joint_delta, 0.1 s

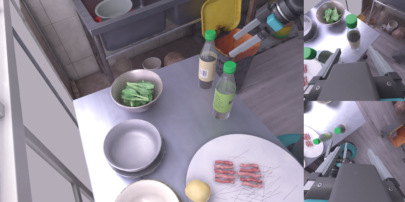R joints 125 23 -107 71 -59 98 -134, 456 -94 390, 0 0 -100, 0 -100 0, 80. L joints 112 16 -119 128 53 -75 119, 405 -3 200, 65 -3 -76, -5 -100 -1, 80. Torso joints 271. Camera 420 606 635, 29 -58 -76, -94 -32 -12

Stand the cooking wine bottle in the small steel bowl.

L498501499496498503497500
